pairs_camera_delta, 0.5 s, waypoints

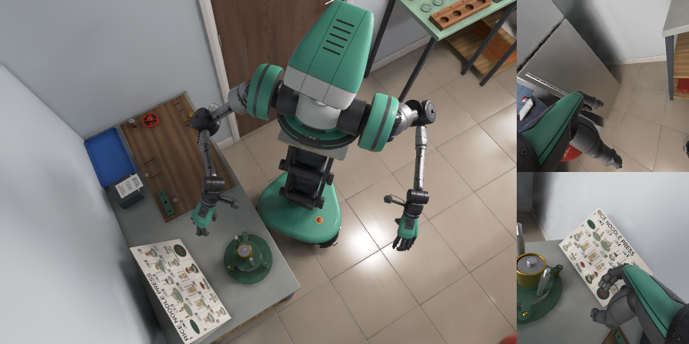R -189 208 1376, 5 39 92, -52 80 -31, 42, tips 15 18 124, 23 76 126, 7 75 126, -10 40 66, -22 39 59. L 575 258 1475, 5 37 93, 18 -92 36, 96, tips 15 12 123, 21 -101 126, 4 -106 126, -13 -107 122, -28 -104 102. Base. Camera 1609, -5 -39 -92

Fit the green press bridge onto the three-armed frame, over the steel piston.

R: position x=-131 y=-39 z=+140 rotation rx=+0.8 ry=+5.4 rz=+13.2 grip=-1 thumb thumb_x=+0 thumb_y=+0 thumb_z=+0 index index_x=+0 index_y=+0 index_z=+0 middle middle_x=+0 middle_y=+0 middle_z=+0 ring ring_x=+0 ring_y=-1 ring_z=+0 little little_x=+0 little_y=+0 little_z=+0 | L: position x=+0 y=+0 z=+0 thumb thumb_x=+0 thumb_y=+0 thumb_z=+0 index index_x=+0 index_y=-4 index_z=-1 middle middle_x=+0 middle_y=+0 middle_z=+0 little little_x=+0 little_y=+0 little_z=+0 | base forward=+0 left=+0 turn_left=+0.0
